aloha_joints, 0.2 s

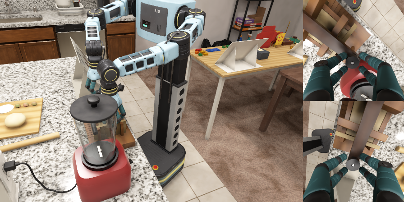R joints 82 -2 -94 55 -95 83 -119, 529 43 163, 0 0 -100, 100 -6 0, 27, tips 19 -22 131, 19 22 131, -19 21 131, -19 -22 131. L joints 83 27 -93 47 -90 81 128, 618 259 164, -1 0 -100, -30 95 0, 27, tips 19 21 131, 19 -22 131, -19 -22 131, -19 21 131. Torso joints 892. Base. Camera 1023 826 729, -62 -55 -56, -69 73 5
[1.450, 0.475, -1.627, 0.829, -1.573, 1.420, 2.234, 0.24, 0.019, 0.021, 0.131, 0.019, -0.022, 0.131, -0.019, -0.022, 0.131, -0.019, 0.021, 0.131, 1.431, -0.040, -1.636, 0.952, -1.650, 1.442, -2.084, 0.25, 0.019, -0.022, 0.131, 0.019, 0.022, 0.131, -0.019, 0.021, 0.131, -0.019, -0.022, 0.131, 0.892, 0.000, 0.000, 0.000]

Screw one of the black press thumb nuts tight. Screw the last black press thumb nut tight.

[1.459, 0.474, -1.657, 0.822, -1.545, 1.405, 2.717, 0.14, 0.019, 0.017, 0.131, 0.019, -0.013, 0.131, -0.019, -0.017, 0.131, -0.019, 0.016, 0.131, 1.434, -0.047, -1.646, 0.944, -1.643, 1.439, -2.556, 0.17, 0.019, -0.018, 0.131, 0.019, 0.016, 0.131, -0.019, 0.016, 0.131, -0.019, -0.017, 0.131, 0.894, 0.000, 0.000, 0.000]
